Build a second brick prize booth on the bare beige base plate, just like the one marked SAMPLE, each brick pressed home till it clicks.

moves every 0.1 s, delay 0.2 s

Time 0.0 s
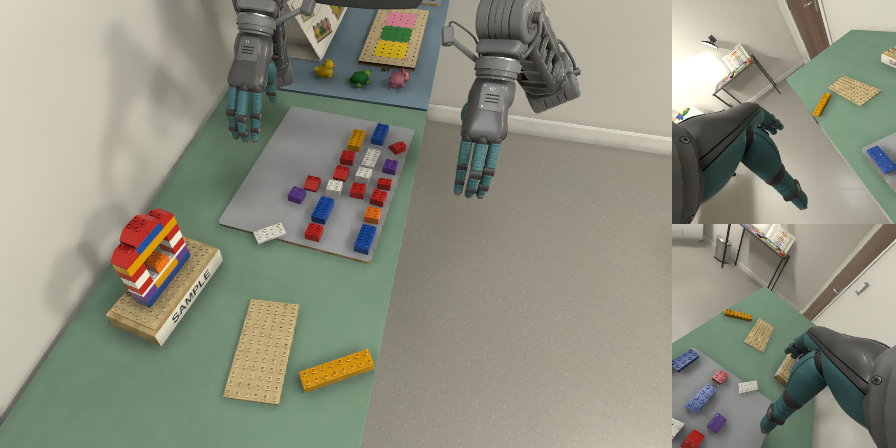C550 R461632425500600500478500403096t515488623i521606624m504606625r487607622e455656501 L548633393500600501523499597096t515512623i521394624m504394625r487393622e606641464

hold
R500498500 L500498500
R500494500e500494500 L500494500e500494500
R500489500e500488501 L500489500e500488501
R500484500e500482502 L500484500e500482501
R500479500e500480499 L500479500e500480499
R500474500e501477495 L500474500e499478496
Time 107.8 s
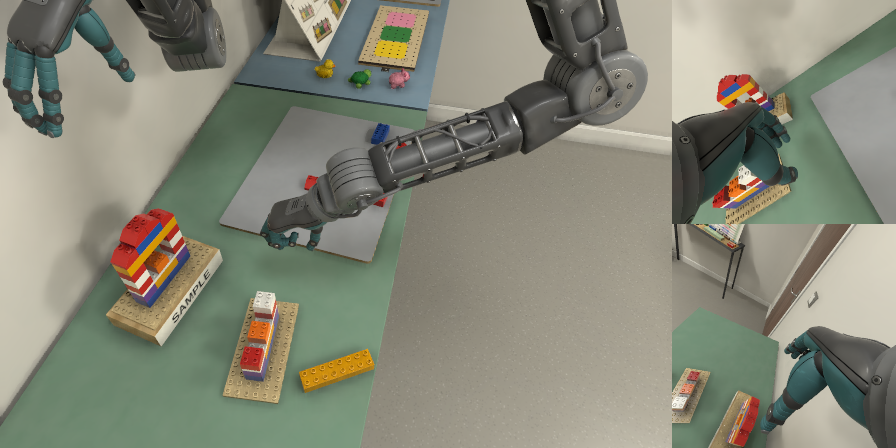C550 R423582367500600500454500411096t515488623i521606624m504606625r487607622e434606442 L480672389499600502598501482040t515481624i524426625m506426625r490460566e586591394

L527503551499504500500
L527503551500504499500
L526502551500503499500
L526502551500503500500
L526503552500504500500
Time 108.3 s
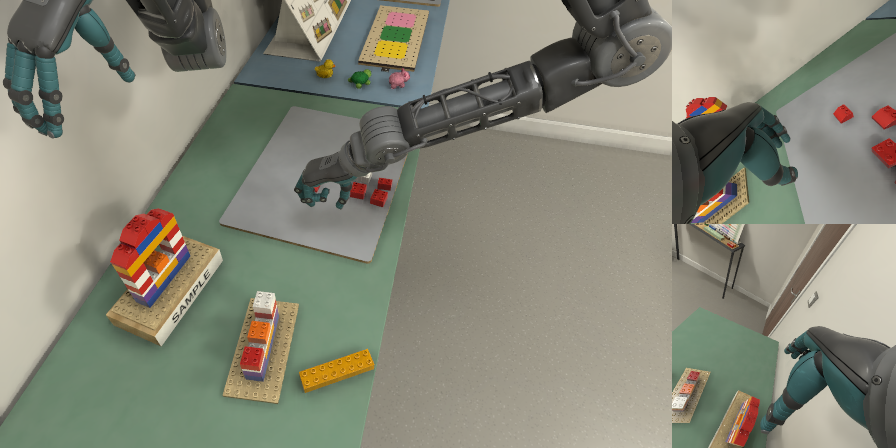C550 R423582367500600500454500411096t515488623i521606624m504606625r487607622e434606442 L493673416500600501597500476040t515481624i524426625m506426625r490460566e596583408

L527504551500504500500
L526506551500503500500
L526510549499503500500
L524514545499503499500
L518519535
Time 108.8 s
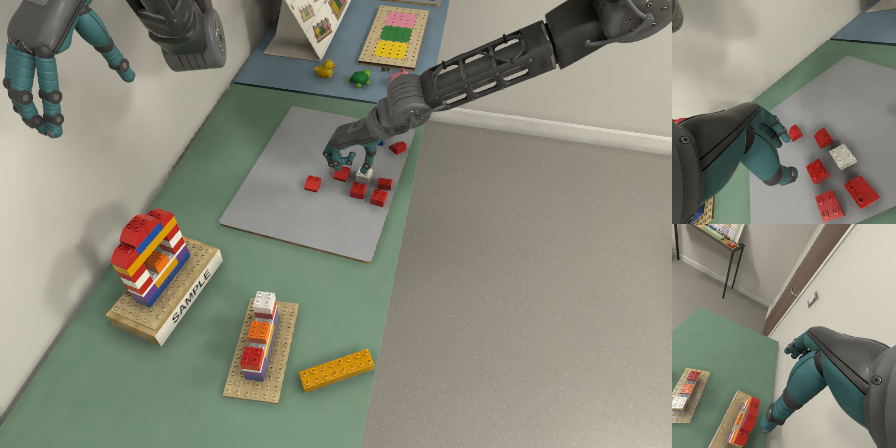C550 R423582367500600500454500411096t515488623i521606624m504606625r487607622e434606442 L505674440499600500596501471040t515481624i524426625m506426625r490460566e600576419

L512522523
L506520511
L502514504
L500507500
hold
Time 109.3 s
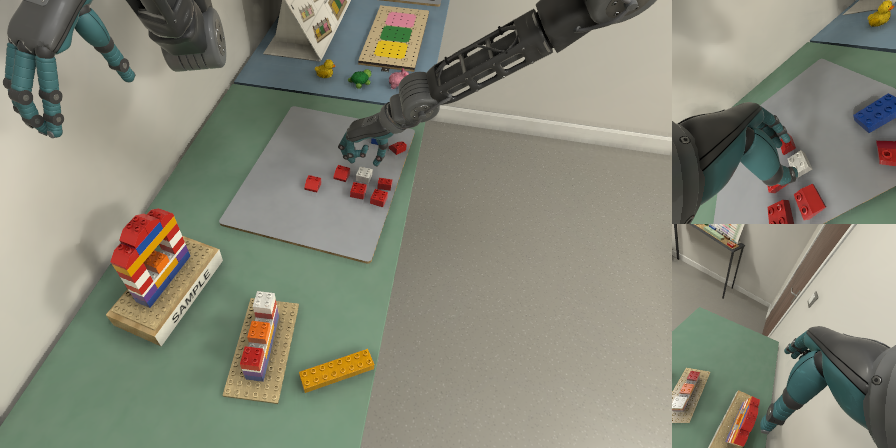C550 R423582367500600500454500411096t515488623i521606624m504606625r487607622e434606442 L512684454500600500595500468040t515481624i524426625m506426625r490460566e597575429

hold
hold
L501505499
L501510499
L501515499
L501517500
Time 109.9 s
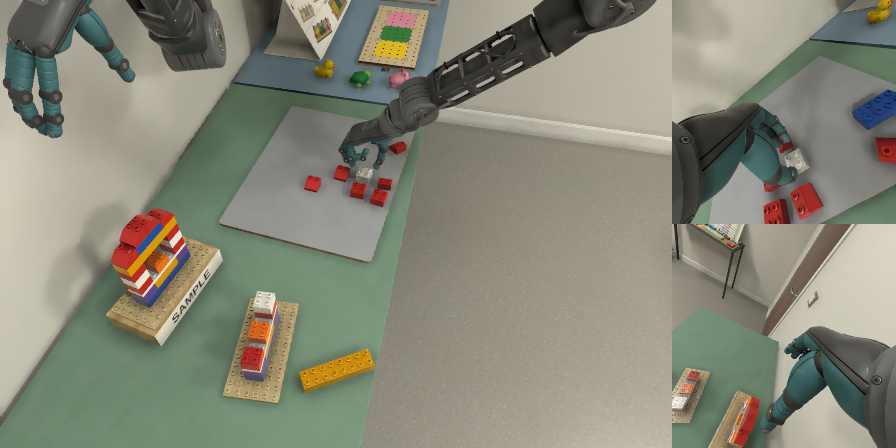C550 R423582367500600500454500411096t515488623i521606624m504606625r487607622e434606442 L512687454500600500595500469040t515481624i524426625m506426625r490460566e596576428

L501514500
L500509500t500495500i500505500m500505500
L499505500
Li500505500
Lt500496500i500505500m500504501
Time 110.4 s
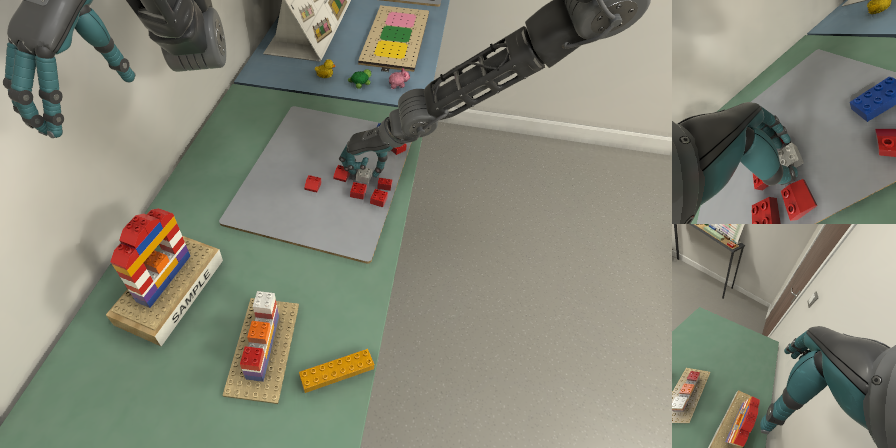C550 R424582367500600500454500411096t515488623i521606624m504606625r487607622e434606442 L512692454499600500595501469035t515479624i524428625m507428625r490460566e594579427

L503505499t500496500i500505500
Lt500501500i500501500m500504500
Lm500505500
L503505499500501498500t500505500i499493500m500495500
L502502499t501506500i499491500m500492500
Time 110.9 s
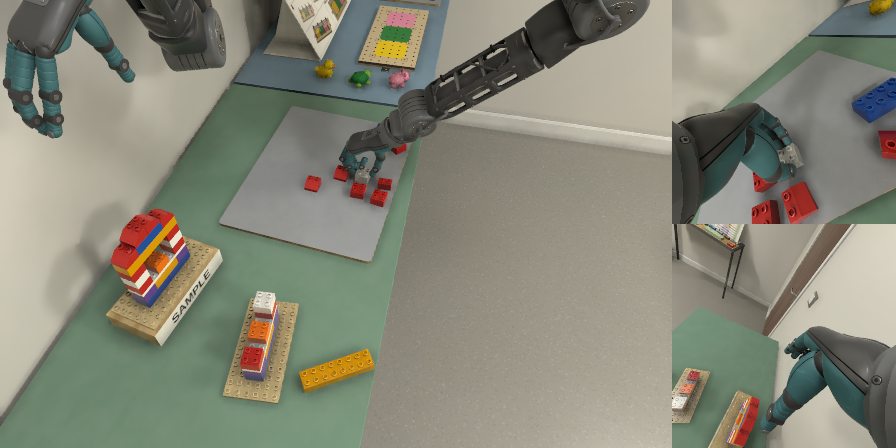C550 R423582367500600500454500411096t515488623i521606624m504606625r487607622e434606442 L511692454498600500595502469030t515477624i524432626m507431625r490460566e594580427

L499499500i499493500m500489500
L496497501t500502500m500494500
L499497501m499500500
L501496500m500502500
L501493500
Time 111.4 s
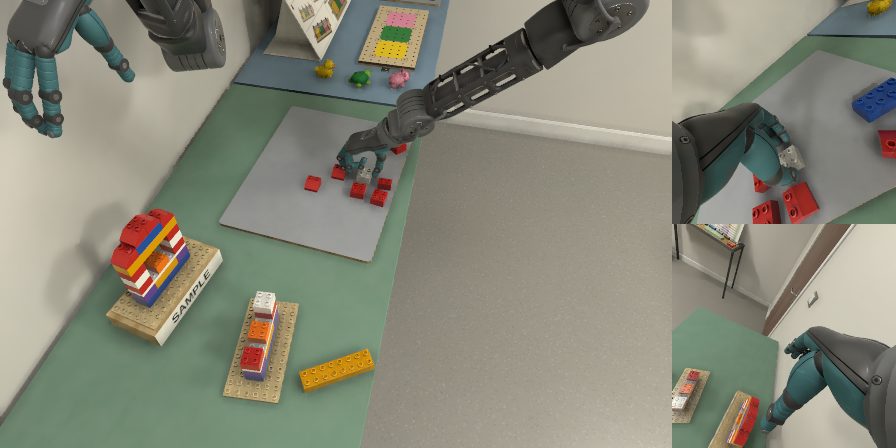C550 R423582367500600500454500411096t515488623i521606624m504606625r487607622e434606442 L511692454500600500595500468044t515482624i523424626m506423625r490460566e594580427

L501489500
L502486500
L502488500
L501492499
L500496500
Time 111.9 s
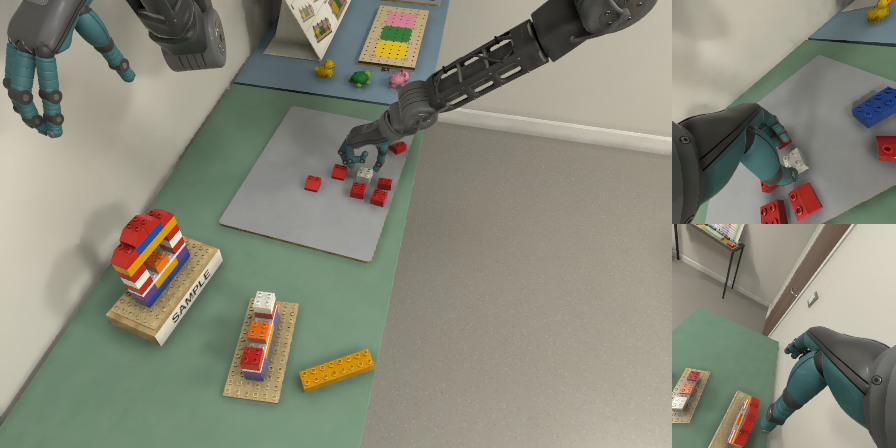C550 R423582367500600500454500411096t515488623i521606624m504606625r487607622e434606442 L512686454500600500595500468043t515482624i523424626m507424625r490460566e597576428

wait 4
L500500500
hold
hold
L501504499
L501509499500499500500
L501515499
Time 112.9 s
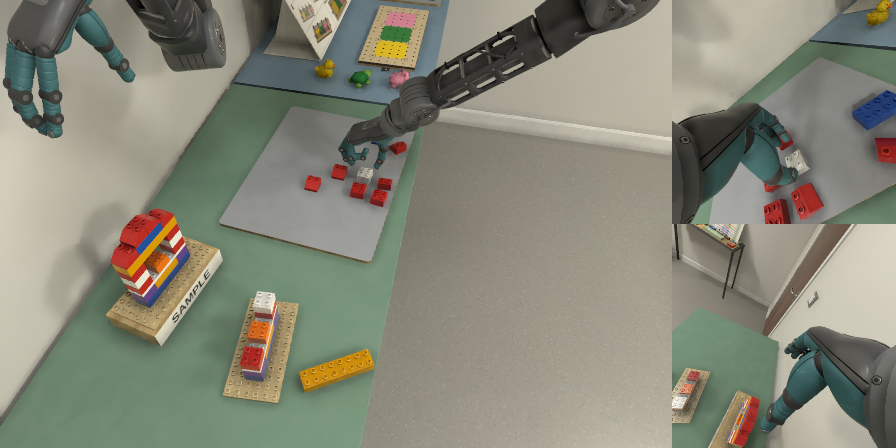C550 R423582367500600500454500411096t515488623i521606624m504606625r487607622e434606442 L512685454500600500595500468043t515482624i523424626m507424625r490460566e597576427

L500517500
L500514500
L500509500t500495500i501506500m500505500
L501505500
Lt500495500i500506500m500505500
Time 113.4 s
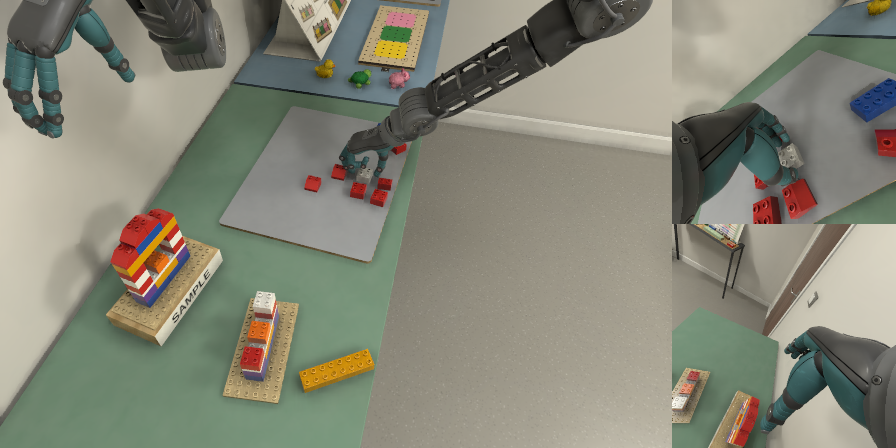C550 R423582367500600500454500411096t515488623i521606624m504606625r487607622e434606442 L512692454500600500595500469042t515482625i523424626m507425625r490460566e594580427

Lt500495500i500506500m500505500
Lt500496500i500506500m500505500
Lt500495500i500506500m500505500
Lt501492498i499505499m500503499
Lt502476493i498511496m499509496r500500498
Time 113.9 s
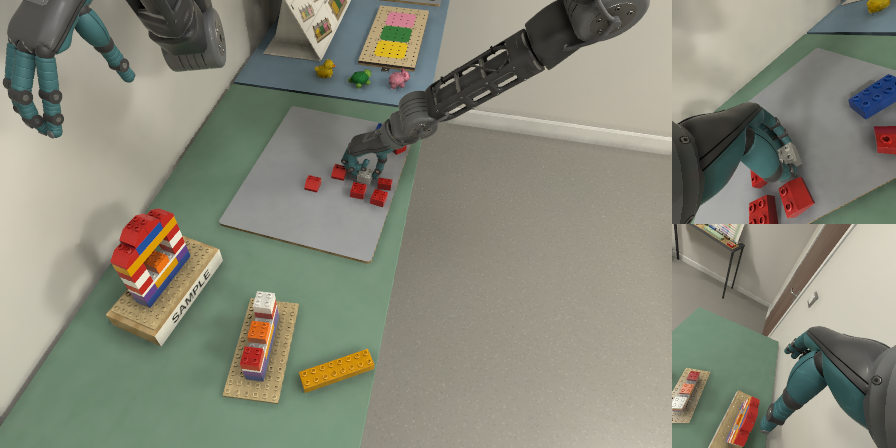C550 R423582367500600500454500411096t515488623i521606624m504606625r487607622e434606442 L512693454500600500595500469029t515476625i524433626m507432625r490460566e594580427

L500495500t504462484i497518493m499516492r500500497
L499488499t505459481i497521491m499519491
L498480496t505459482i497522492r500500497
L495475489i497523492m499520492r500500497e511488499
L489477474e509495488
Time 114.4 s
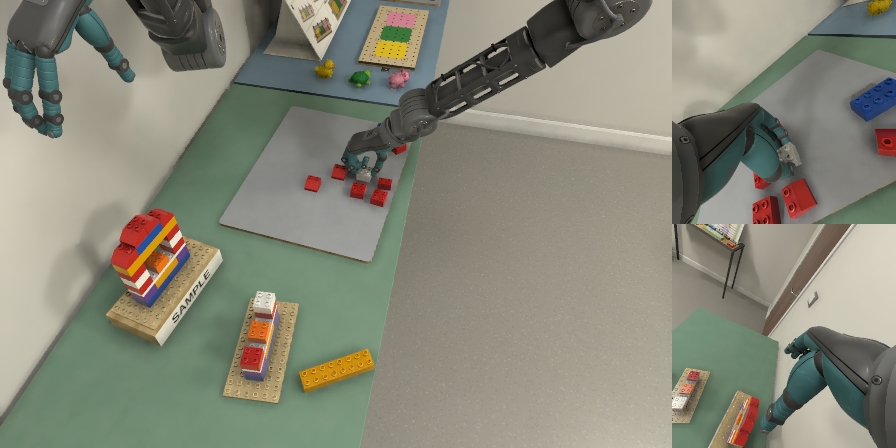C550 R423582367500600500454500411096t515488623i521606624m504606625r487607622e434606442 L512690454500600500595500469025t515474624i523434625m506433625r490460563e596578427

L482482461500499500500r500500497e505504476
L478487452499498500500
L477490451500497500500m499519491r500499497
L477492452
L477492450500497501500
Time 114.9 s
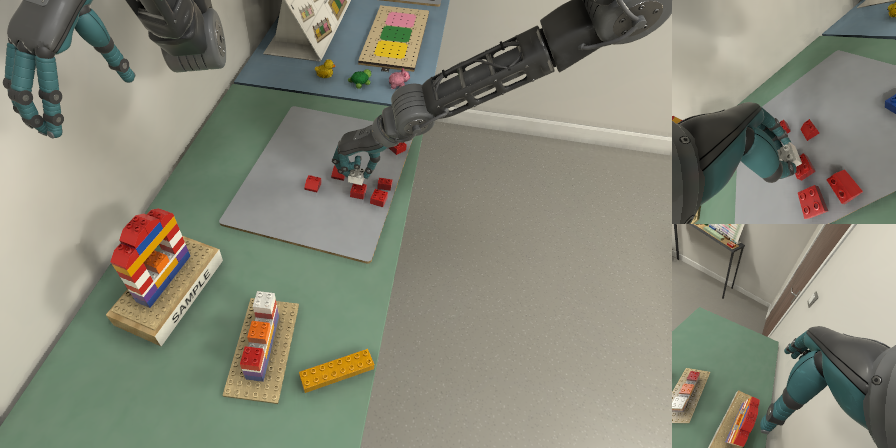C550 R423582367500600500454500411096t515488623i521606624m504606625r487607622e434606441 L505680436500600500596500471025t515474624i523434626m506434625r490460559e598579416

L477492450500497501500r500499499
L477492451500497500500
L477492450500498500500
L477492451500497500500r500499499
L478493450500497500500
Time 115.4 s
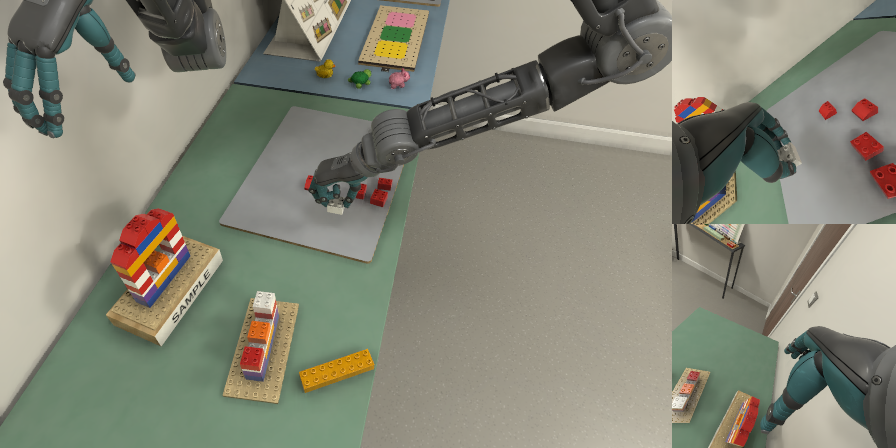C550 R424582367500600500454500411096t515488623i521606624m504606625r487607622e434606441 L495677412500600500597500475025t515474624i522434626m506434625r490458557e595584403

L477492451500497500500
L477492450e484508477
L477492451500497500500
L478492451500497500500
L478492450500497500500
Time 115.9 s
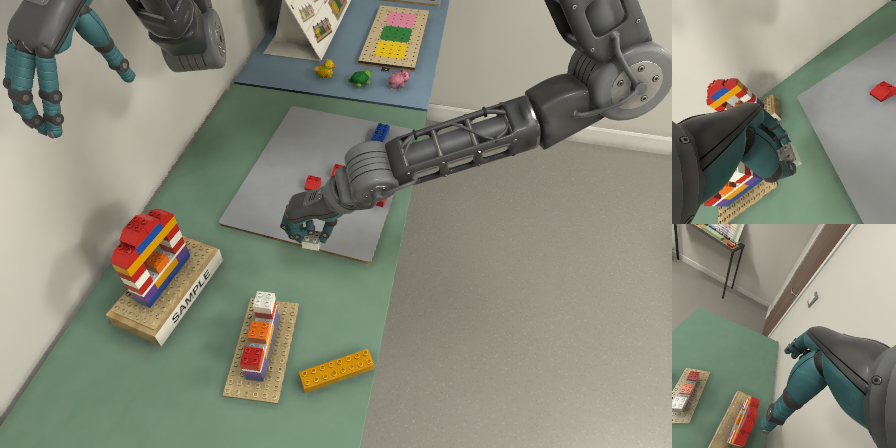C550 R423582367500600500454500411096t515488623i521606624m504606625r487607622e434606442 L484673386500600500598500479025t515474624i522434626m506434625r490457556e588589388

L478492450500497501500
L477493451500497501500
L477494451499498500500
L477495451499498500500t504460481
L478499452500498500500
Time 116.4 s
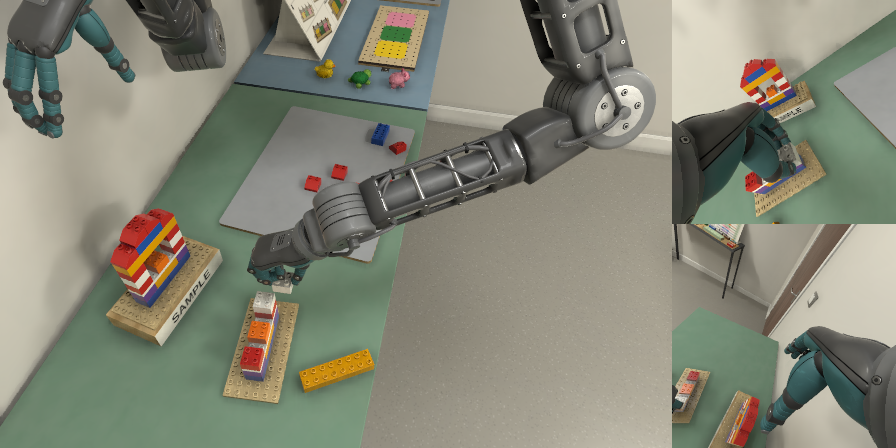C550 R423582367500600500454500411096t515488623i521606624m504606625r487607622e434606442 L471669357500600500599500485025t515474624i522434626m506434625r490457556e575593373

L480505456500498500500
L484513466
L490519478
L496518490
L499512497
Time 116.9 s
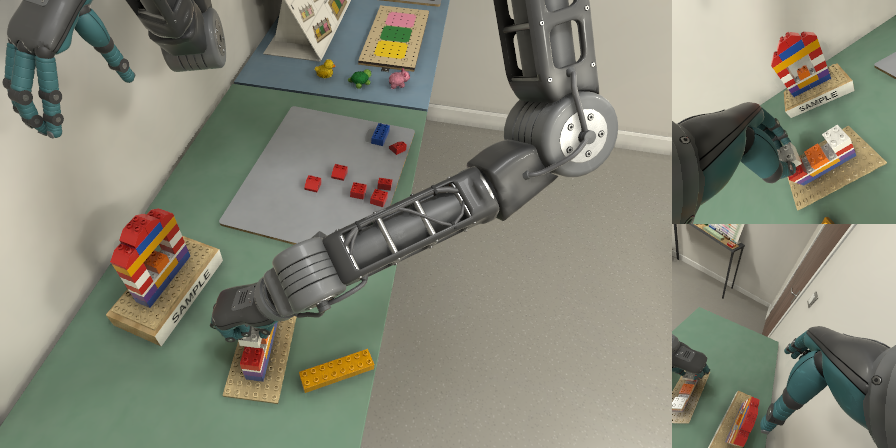C550 R423582367500600500454500411096t515488623i521606624m504606625r487607622e434606442 L462671335500600500599500487025t515474624i522434626m506433625r490457556e561595365

L500506500
hold
hold
hold
hold
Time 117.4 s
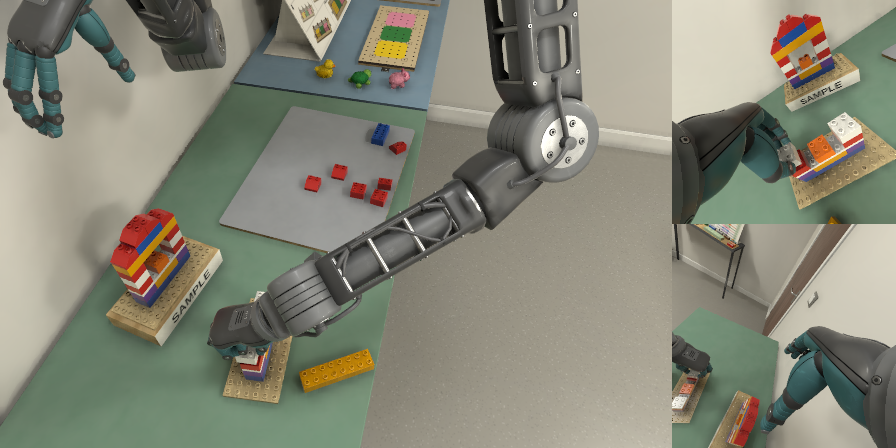C550 R423582367500600500454500411096t515488623i521606624m504606625r487607622e434606442 L461676334500600500599500487025t515474624i522434626m506433625r490457556e559595365

Lt503460482
hold
hold
L501502500501499500500
L502504500502499500500
L502504501
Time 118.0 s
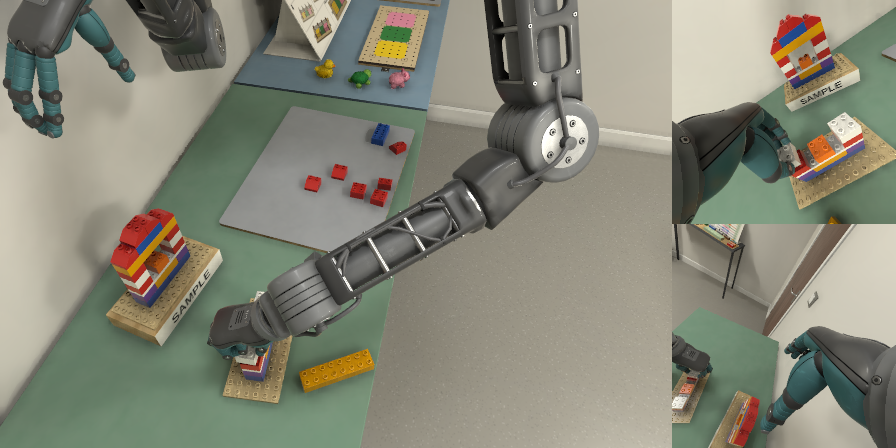C550 R423582367500600500454500411096t515488623i521606624m504606625r487607622e434606442 L461676334500600500599500487025t513474624i522434626m506433625r490457556e560595365

L500503501501500501500
L500503501
L500504500
L501506500
L503509501
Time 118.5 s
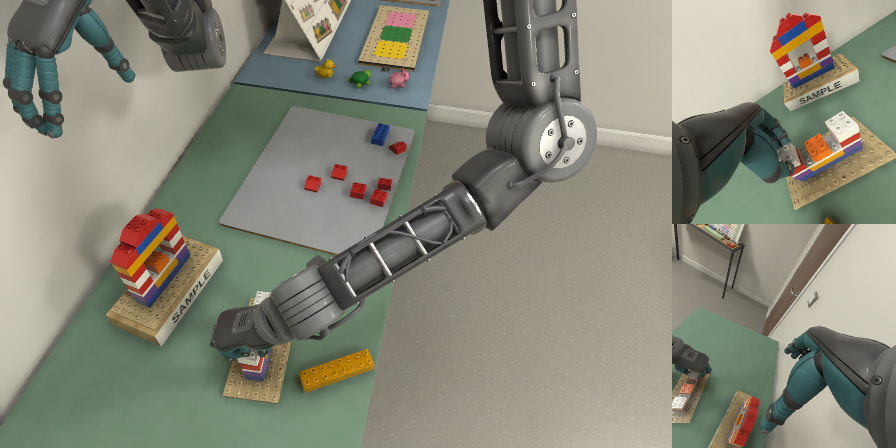C550 R423582367500600500454500411096t515488623i521606624m504606625r487607622e434606442 L462678334499600502599501488025t513474624i522434626m506433625r490457556e559596365

L504510502
L504510502500500499500
hold
hold
L502504501t502479494i500512497m500510497
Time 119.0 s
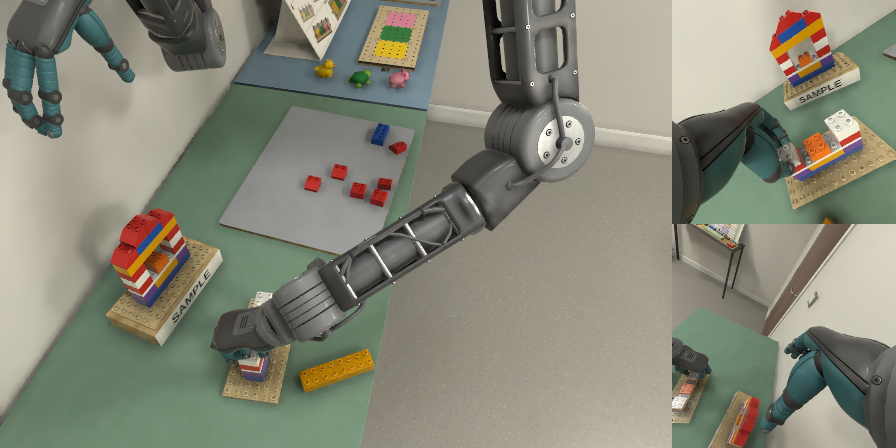C550 R423582366500600500454500411096t515488623i521606624m504606625r487607622e434606442 L462679334498600502599502489025t514474624i522434626m506433625r490457556e559596366

L500501500t501500500i500501500m500501500
L500501500t500502500i500498500m500498500
L500500500t499503500i499496500m500496500
L501495500t500507500i499492500m500492500r500501502
L501488502i500493499m500492500r500501505
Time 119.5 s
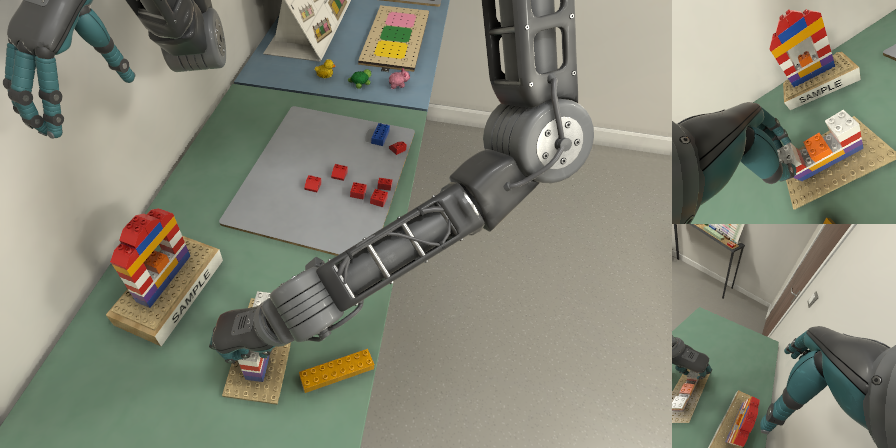C550 R423582367500600500454500411096t515488623i521606624m504606625r487607622e434606442 L462679334499600502599501489030t514477624i523431626m506431625r490457556e559596366

L505480510t501503500i501496499m500497500r500501506
L510476521i501500500r500501506
L517482535500501500500t501498500i501501500r500501505
L521490546500502500500r500501504
L523498551500502500500e531496523
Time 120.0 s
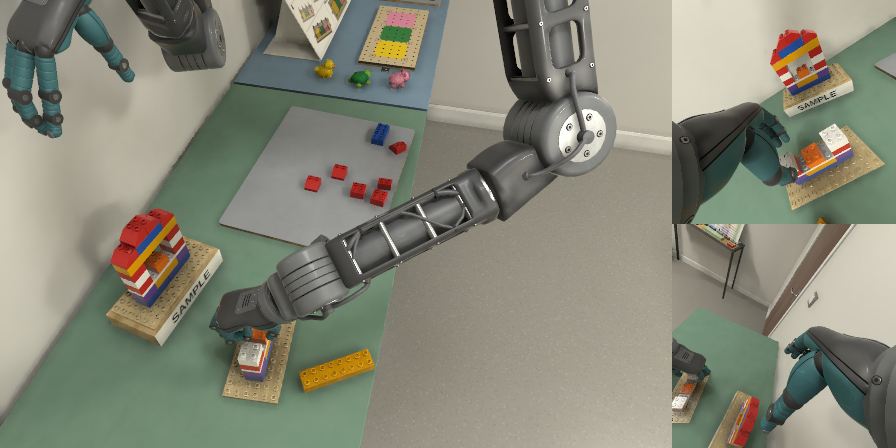C550 R423582367500600500454500411096t515488623i521606624m504606625r487607622e434606442 L464670340499600502599501489041t514481624i523426625m506425625r490459563e565594366

L524502551500502500500
L524505551500502500500
L524506551500503500500
L523507551
L523507551500502499500
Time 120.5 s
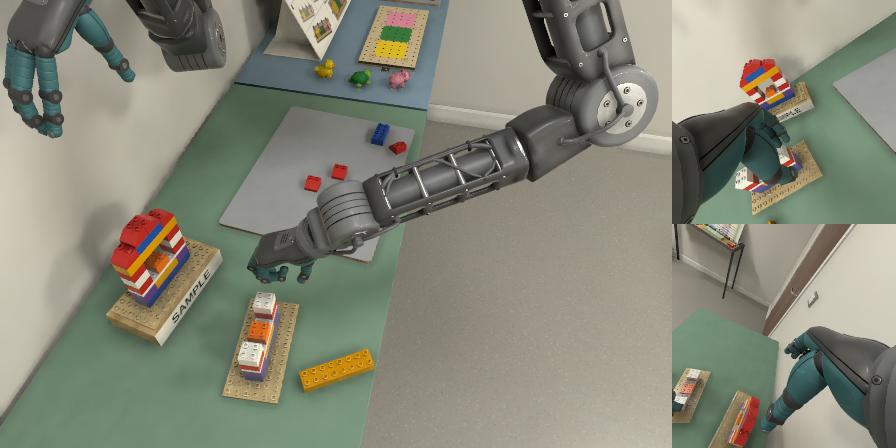C550 R423582367500600500454500411096t515488623i521606624m504606625r487607622e434606442 L477670369499600501599501484039t515480624i524426625m506426625r490460566e583591380

L524507551500502499500
L524507551500503500500
L524507551500503500500
L524507551
L524507551500502500500e514490534
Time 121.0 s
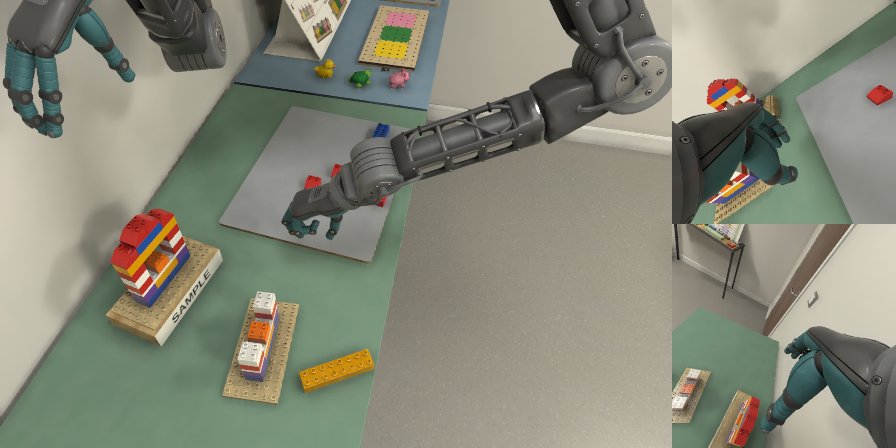C550 R423582367500600500454500411096t515488623i521606624m504606625r487607622e434606442 L489674396500600501598501480039t515480624i524426625m506426625r490460566e593586394

L524507551499503500500e513489534
L523507551
L523507550500502499500
L523508549500502499500
L522509546500502500500
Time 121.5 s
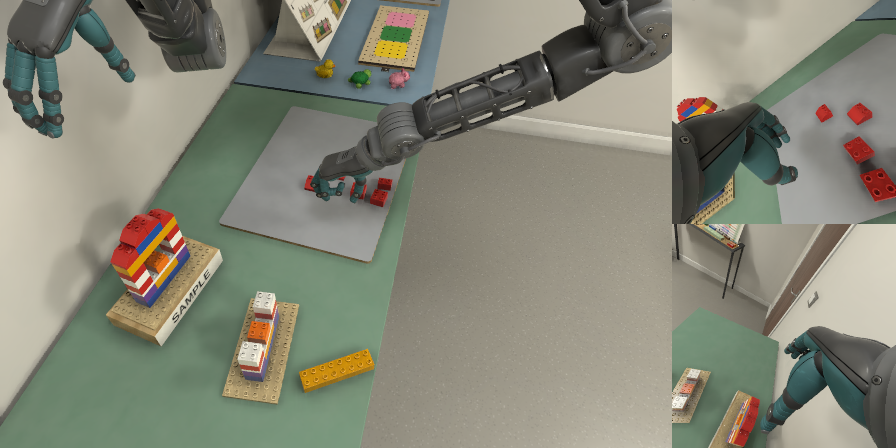C550 R423582367500600500454500411096t515488623i521606624m504606625r487607622e434606441 L500677423500600500597500477039t515480624i524426625m506426625r490460566e599580411

L518513539
L513516528
L506515514
L502512504
L500507499
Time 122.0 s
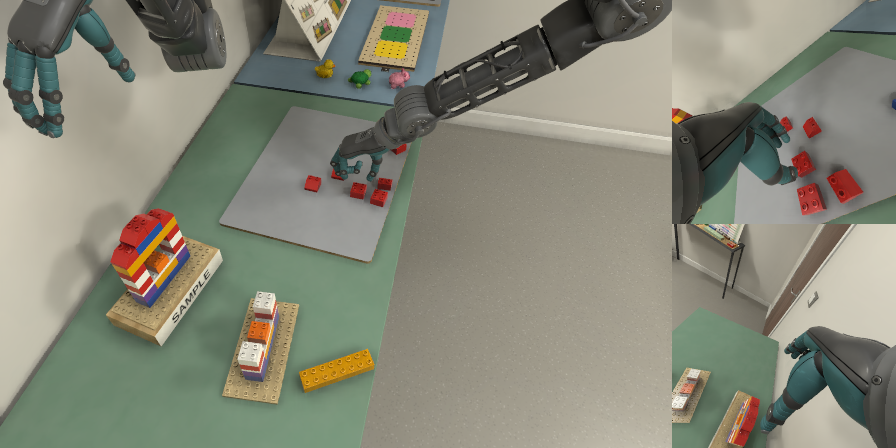C550 R423582367500600500454500411096t515488623i521606624m504606625r487607622e434606441 L508683441500600500597500475039t515480624i524426625m506426625r490460566e598577422

hold
hold
hold
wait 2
L500505500
L500510500
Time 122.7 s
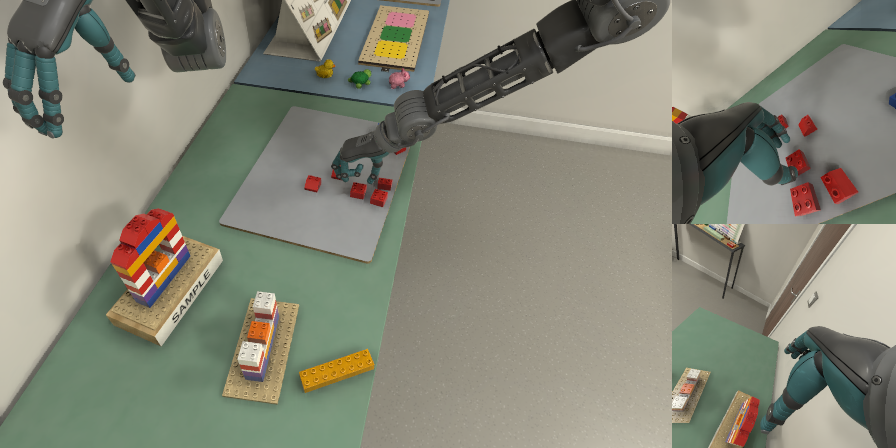C550 R423582367500600500454500411096t515488623i521606624m504606625r487607622e434606441 L508685441500600500597500475039t515480624i524426625m506426625r490460566e598578422

L499515500
L499516500
L500514500
L501509500t500495500i500505500m500505500
L500505500
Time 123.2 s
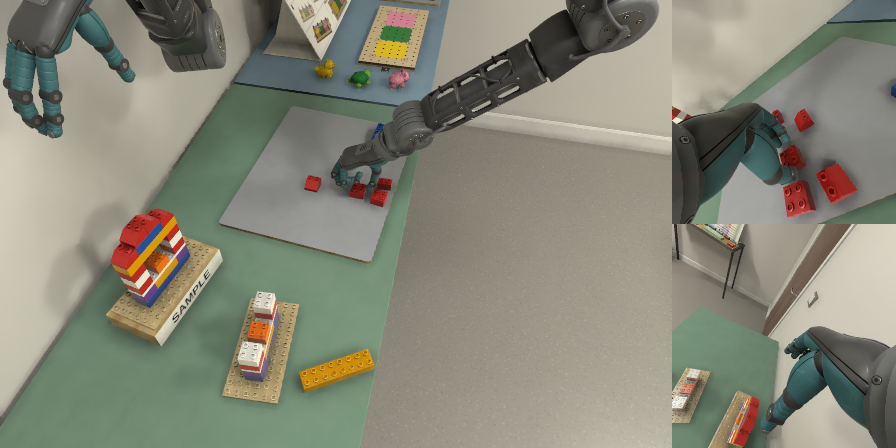C550 R423582367500600500454500411096t515488623i521606624m504606625r487607622e434606441 L508692441500600500597500475039t515480624i524426625m506426625r490460566e595582421

Lm500505500
L500501500t500496500i500505500m500505500
Lt500501500m500505500
Lt500499500i500501500m500501500
Lt501483495i499506498m500506497r500500499
